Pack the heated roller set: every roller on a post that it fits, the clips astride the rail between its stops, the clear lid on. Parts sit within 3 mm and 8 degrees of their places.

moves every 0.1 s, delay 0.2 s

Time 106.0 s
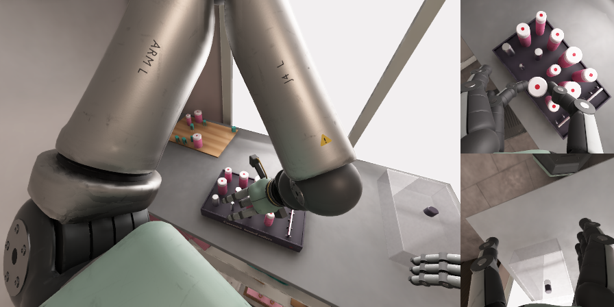C543 R614609261500600500424500565126t500425645i523574647m500574647r477574647e628516192 L518609319477586545590501544026t500523645i523423645m500479646r477420644e497491317 E540544

L499507500
L500511499
L499516499t500490497m500516495r500501500
L498521501t500488496i500499500m500519493
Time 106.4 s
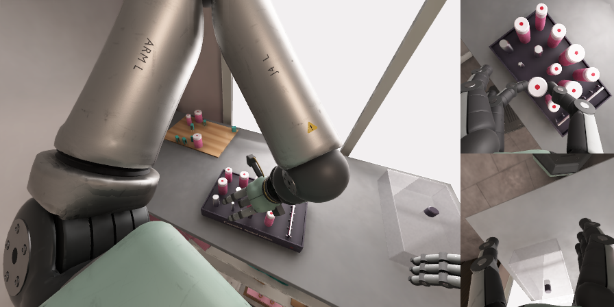C543 R615609261500600500424500565126t500425645i523574647m500574647r477574647e628516192 L518611319480589542590500544026t500523644i523423645m500479646r477422645e495493321 E540544

L499519501t500491498m500514496
L499514499
L499510498t500493498m500511497
L499506499t500498499m500504499
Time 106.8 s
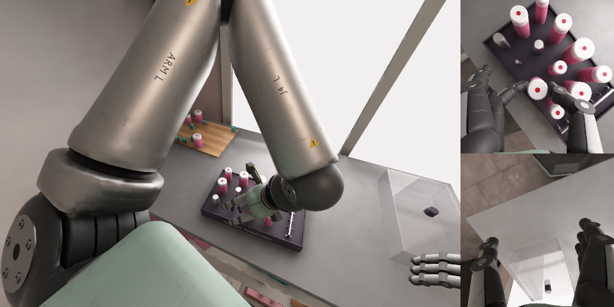C543 R615609261500600499424500565126t500425645i523574647m500574647r477574647e628516192 L518619319480589541590500544025t500523644i523422645m500480646r477423645e500498322 E540544

L500503499t500501500m500501500
L500501499m500500499
Lt500501500m500500499
Lt500501500m500500499
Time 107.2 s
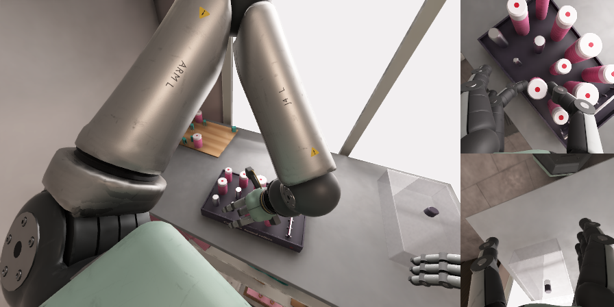C543 R615609261500600500424500565126t500425645i523574647m500574647r477574647e628516192 L518622319480589542590500544027t500524645i523422645m500478646r477423645e502501323 E540544

Lt500504500i500497499m500497500r500497499
Lt500505500m500496500
Li500498499m500496500
Lt500502500i500496497r500495497
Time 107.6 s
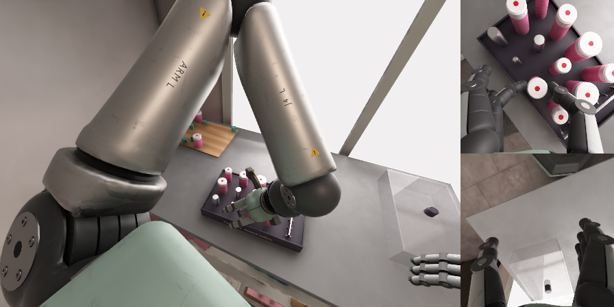C543 R615609261500600500424500565126t500425645i523574647m500574647r477574647e628516192 L518622319480589541590500544032t500526645i523420645m500476646r477422644e502501323 E540544

Lt500501500i500489493r500487493
L499495500i500484490r500483490
L499487500t500501500e491489496
L498476502501497498500i500489492r500489492e481481495
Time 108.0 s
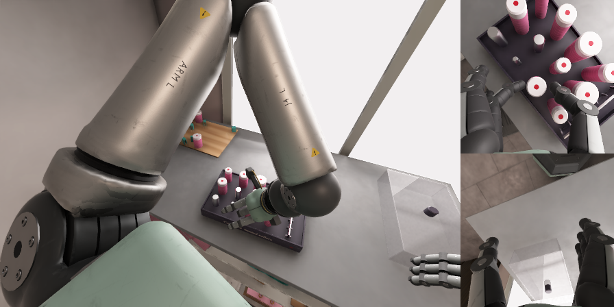C543 R615609261500600500424500565126t500425645i523574647m500574647r477574647e628516192 L518622319480589541590500544038t500529645i523416642m500473646r477417642e502501323 E540544

L498465506502494496500t500499500i500491493r500492493e470477496
L498464513502491494500t500499500i500494495m500501500r500494495e463479500
L498468522502488493500t500496499i500498499m500506499r500499499e461484504
L498476531502488493500t500499500i500499499m500501500r500499499e465492508
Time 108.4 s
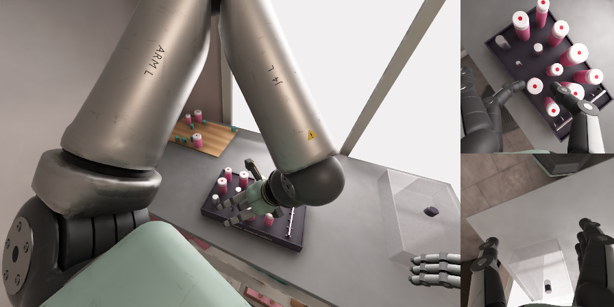C543 R614609261500600500424500565126t500425645i523574647m500574647r477574647e628516192 L518612320481589542588496548039t500529645i523401632m500473646r477401632e494493321 E540544

L498485538502488493500t500498500m500502500e470500512
L498494541503487492500t500501500m500498501e475506515
L498500540503487492500i500498498r500499499e480509515
L497503539502487492500e482511515
